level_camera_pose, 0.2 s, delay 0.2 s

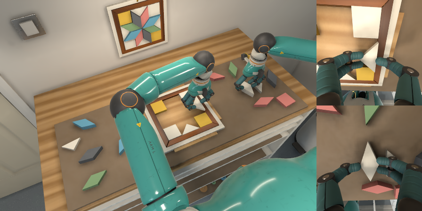R 342 747 628, 0 100 0, 92 0 39, 32, tips 0 -26 129, 12 23 130, -12 23 130. L 117 732 532, 0 100 0, 92 0 39, 25, tips 0 22 129, 12 -20 131, -12 -20 131. Base. Camera 778, -5 81 59, 100 6 0
R585687407500600500592500539032t500500500i500500500m500500500 L529683383500600500592500539025t500500500i500500500m500500500 B500500500

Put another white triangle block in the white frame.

R581687406500600500592500539017t500507498i500494498m500494498 L529683383500600500592500539010t500494497i500504499m500505498
